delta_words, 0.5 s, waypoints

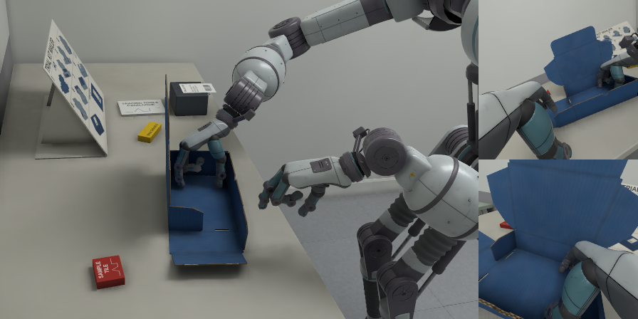R -30 750 1153, 6 93 -37, -99 0 -15, 52, tips 22 6 153, 22 103 154, 9 54 92. L 169 659 944, -27 95 17, 95 24 20, 51, tips 21 -9 153, 22 -107 155, 8 -54 93. Base. Camera 772, 5 50 86, 99 -10 0

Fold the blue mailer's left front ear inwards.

R right 2 down 25 near 1 tipaway 1 tipright 1 close 3t499504501i499502501m500500499 L left 3 down 46 tipaway 0 close 1t500499500i500500500m500500500 B500500500
